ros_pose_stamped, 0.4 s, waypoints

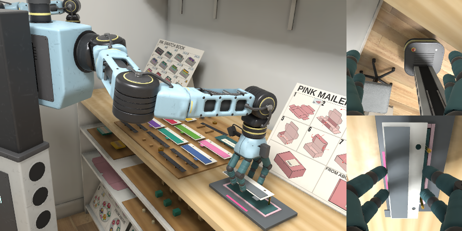R 108 -653 69, -1 0 -100, 86 -51 -1, 45, tips 19 -30 131, 19 31 131, -19 31 132, -19 -31 131. L 415 222 237, 0 0 -100, 0 -100 0, 112, tips 19 66 131, 19 -66 131, -19 -66 131, -19 66 131. Base. Camera -656 -808 538, 83 42 -36, 46 -89 4
right_pose: {position: {x: 0.1082, y: -0.6528, z: 0.0688}, orientation: {x: -0.868, y: -0.496, z: 0.002, w: 0.002}}
right_gripper: {position: 0.0455}
right_thumb: {thumb_x: 0.0186, thumb_y: -0.0303, thumb_z: 0.1314}
right_index: {index_x: 0.0186, index_y: 0.0314, index_z: 0.1313}
right_middle: {middle_x: -0.0186, middle_y: 0.0309, middle_z: 0.1315}
right_ring: {ring_x: -0.0186, ring_y: -0.0308, ring_z: 0.1313}
left_pose: {position: {x: 0.4155, y: 0.2220, z: 0.2371}, orientation: {x: -1.000, y: 0.000, z: 0.001, w: 0.000}}
left_gripper: {position: 0.1117}
left_thumb: {thumb_x: 0.0186, thumb_y: 0.0661, thumb_z: 0.1310}
left_index: {index_x: 0.0186, index_y: -0.0661, index_z: 0.1310}
left_middle: {middle_x: -0.0186, middle_y: -0.0661, middle_z: 0.1310}
left_ring: {ring_x: -0.0186, ring_y: 0.0661, ring_z: 0.1310}
base: {forward: 0.0000, left: 0.0000, turn_left: 0.000}

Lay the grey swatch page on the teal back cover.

right_pose: {position: {x: 0.1163, y: -0.6639, z: 0.0687}, orientation: {x: -0.866, y: -0.500, z: -0.001, w: 0.002}}
right_gripper: {position: 0.0429}
right_thumb: {thumb_x: 0.0186, thumb_y: -0.0286, thumb_z: 0.1311}
right_index: {index_x: 0.0186, index_y: 0.0301, index_z: 0.1311}
right_middle: {middle_x: -0.0186, middle_y: 0.0280, middle_z: 0.1312}
right_ring: {ring_x: -0.0186, ring_y: -0.0289, ring_z: 0.1311}
left_pose: {position: {x: 0.4155, y: 0.2222, z: 0.2371}, orientation: {x: -1.000, y: 0.000, z: 0.001, w: 0.000}}
base: {forward: 0.0000, left: 0.0002, turn_left: 0.000}
